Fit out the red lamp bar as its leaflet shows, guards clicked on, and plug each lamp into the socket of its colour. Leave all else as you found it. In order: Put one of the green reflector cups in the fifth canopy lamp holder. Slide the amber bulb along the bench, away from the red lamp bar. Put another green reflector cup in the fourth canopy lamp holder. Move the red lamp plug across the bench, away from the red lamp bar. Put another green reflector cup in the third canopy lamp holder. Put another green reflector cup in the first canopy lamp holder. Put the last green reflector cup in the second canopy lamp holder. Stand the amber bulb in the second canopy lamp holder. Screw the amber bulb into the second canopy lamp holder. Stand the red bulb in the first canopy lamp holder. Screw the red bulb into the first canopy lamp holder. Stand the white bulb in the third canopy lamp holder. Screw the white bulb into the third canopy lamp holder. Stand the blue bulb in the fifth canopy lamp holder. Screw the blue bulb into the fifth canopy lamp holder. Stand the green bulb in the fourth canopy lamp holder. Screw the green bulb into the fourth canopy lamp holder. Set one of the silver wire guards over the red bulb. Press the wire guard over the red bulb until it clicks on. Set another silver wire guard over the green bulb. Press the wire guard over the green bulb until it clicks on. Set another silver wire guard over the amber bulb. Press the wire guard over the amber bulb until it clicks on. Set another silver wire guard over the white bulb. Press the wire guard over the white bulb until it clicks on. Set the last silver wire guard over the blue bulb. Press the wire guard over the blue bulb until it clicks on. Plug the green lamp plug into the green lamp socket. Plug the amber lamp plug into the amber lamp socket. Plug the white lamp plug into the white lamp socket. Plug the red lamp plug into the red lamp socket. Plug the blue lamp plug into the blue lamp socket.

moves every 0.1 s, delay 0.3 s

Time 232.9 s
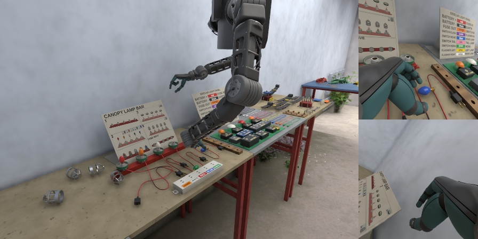C519 R489565598443581487421442482016t515525625i515569626m507544574r490540566e617510631 L526631519561569537552500415042t514482624i524425625m506425625r490459566e555538436

L505514523500501501500
L505515519
L506515512
L506515506
L505512503
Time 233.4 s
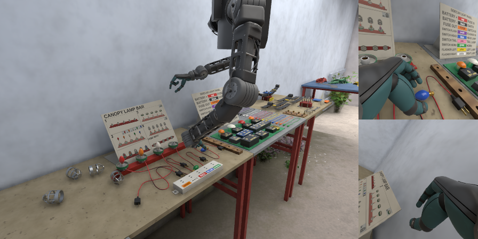C519 R489565598443581487421442482016t515525625i515569626m507544574r490540566e618510631 L528636528561570537552500414042t514482624i524425625m506425625r490459566e554541443

L503508502
L501504501
L501502499499500500500
L501502499m500499501
hold
